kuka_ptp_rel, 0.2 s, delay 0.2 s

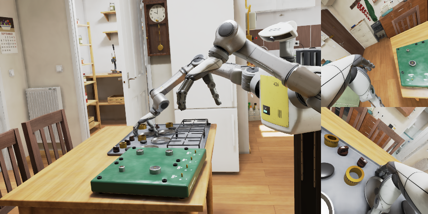R joints 86 90 -119 80 -103 28 -123, 604 -628 14, 2 -1 -100, 85 -53 2, 104, tips 8 -17 129, 25 119 131, 6 120 131, -11 120 128. L joints 67 75 -28 122 78 -98 57, 595 316 351, 0 0 -100, -100 0 0, 104, tips 9 10 133, 25 -112 135, 7 -113 135, -11 -113 131. Torso joints 589. Base. Camera 960 1299 539, -23 -96 -18, -97 25 -8

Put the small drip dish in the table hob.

R: PTP_REL {A1 0.20, A2 0.19, A3 0.08, A4 0.13, A5 0.12, A6 0.24, A7 -0.24}
R: SET_thumb({thumb_x 1.0, thumb_y 3.1, thumb_z 2.1})
R: SET_index({index_x 0.0, index_y -4.0, index_z 2.0})
R: SET_middle({middle_x 0.0, middle_y -3.0, middle_z 2.0})
R: SET_ring({ring_x 0.0, ring_y -4.0, ring_z 2.0})
